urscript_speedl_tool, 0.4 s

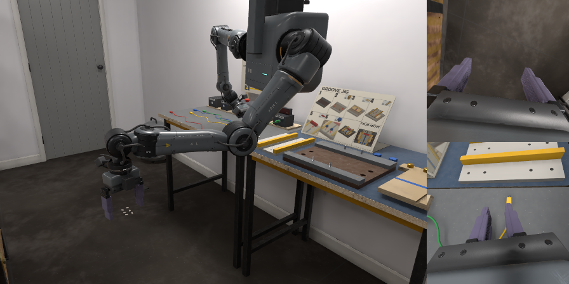R 226 458 1692, 59 61 -53, -66 0 -75, 28. L -265 485 808, -1 100 1, 67 0 74, 94. Base. Camera 527, 0 32 95, 100 0 0

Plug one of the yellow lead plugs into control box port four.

speedl(in_tool([-0.005, 0.039, 0.013, -0.31, 0.00, 0.26]), a=5) # right
rq_move(179) # right
speedl(in_tool([0.000, 0.000, 0.000, 0.00, 0.00, 0.00]), a=5) # left
rq_move(0) # left
set_base([0.000, 0.000, 0.000])
